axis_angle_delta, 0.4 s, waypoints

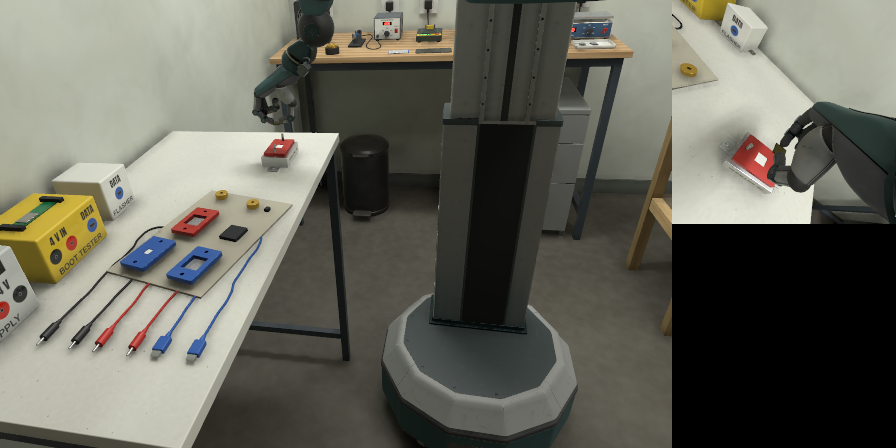R 75 -511 937, 0 1 -100, 0 -100 -1, 6, tips 18 29 107, 19 56 108, 6 44 65. Base. Camera 1089 -108 1334, -82 -22 -53, -22 97 -7

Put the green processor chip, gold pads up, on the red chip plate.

position: -0.2 -0.2 -4.2; rotation: -0.11 -0.48 -0.87 3.5; gripper: 0.0; thumb: 0.0 0.2 -0.2; index: 0.0 -0.4 -0.2; middle: 0.0 0.0 0.0
base: 0.0 0.0 0.0
